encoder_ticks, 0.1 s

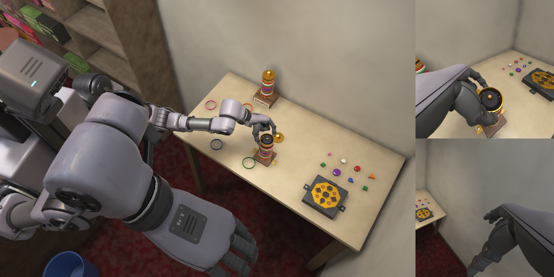R joints 118 -12 34 -2 -115 11, 602 -143 764, 0 0 -100, 100 0 0, 96, tips 15 -12 123, 26 105 124, 5 106 125, -16 106 122, -40 102 103. L joints 15 21 98 4 -72 69, 591 421 151, 38 -31 -87, -56 -83 4, 37, tips 16 -9 124, 23 -77 125, 5 -45 63, -12 -42 56, -28 -40 51. Torso joints 508. Base. Camera 674 -231 1222, -25 46 -85, 94 34 -9
3394,1914,2433,2026,737,2171,96,15,-12,123,26,105,124,5,106,125,-16,106,122,-40,102,103,2224,2284,3160,2095,1224,2831,37,16,-9,124,23,-77,125,5,-45,63,-12,-42,56,-28,-40,51,508,0,0,2048

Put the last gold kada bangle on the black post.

3394,1914,2432,2026,737,2171,96,15,-12,123,26,105,124,5,106,125,-16,106,122,-40,102,103,2218,2280,3148,2090,1242,2832,22,18,-22,123,22,-66,123,5,-45,63,-12,-43,56,-28,-40,50,508,0,0,2048
